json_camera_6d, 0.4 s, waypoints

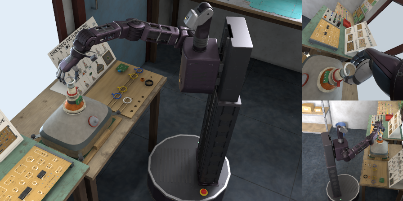R -352 -91 1527, -7 70 71, -83 35 -43, 41, tips 12 12 105, 18 65 105, 3 67 105, -11 68 102, -23 62 92. Base. Camera 2067, 3 -72 -70
{"arm": {"position": [-0.352, -0.091, 1.527], "rotation": [0.551, 0.620, -0.558, -0.832, 0.351, -0.430], "gripper": 0.041, "thumb": [0.012, 0.012, 0.105], "index": [0.018, 0.065, 0.105], "middle": [0.003, 0.067, 0.105], "ring": [-0.011, 0.068, 0.102], "little": [-0.023, 0.062, 0.092]}, "base": [0.000, 0.000, 0.000]}

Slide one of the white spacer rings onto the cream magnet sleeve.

{"arm": {"position": [-0.352, -0.081, 1.536], "rotation": [0.546, 0.591, -0.594, -0.837, 0.348, -0.423], "gripper": 0.027, "thumb": [0.013, 0.017, 0.104], "index": [0.018, 0.062, 0.105], "middle": [0.003, 0.065, 0.105], "ring": [-0.010, 0.067, 0.102], "little": [-0.023, 0.063, 0.092]}, "base": [0.000, 0.000, 0.000]}
